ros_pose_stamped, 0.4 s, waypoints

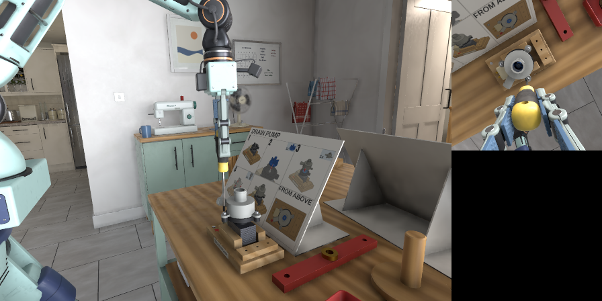R 509 -126 269, 0 0 -100, -21 -98 0, 31. Base. Camera 287 -657 374, 39 90 -20, 91 -40 -4
pose: {position: {x: 0.5087, y: -0.1255, z: 0.2688}, orientation: {x: -0.994, y: 0.107, z: -0.001, w: 0.000}}
gripper: {position: 0.0313}
base: {forward: 0.0000, left: 0.0000, turn_left: 0.000}

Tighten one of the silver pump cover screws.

pose: {position: {x: 0.5081, y: -0.1239, z: 0.2700}, orientation: {x: -0.937, y: -0.350, z: -0.001, w: 0.000}}
gripper: {position: 0.0223}
base: {forward: -0.0001, left: 0.0001, turn_left: 0.000}
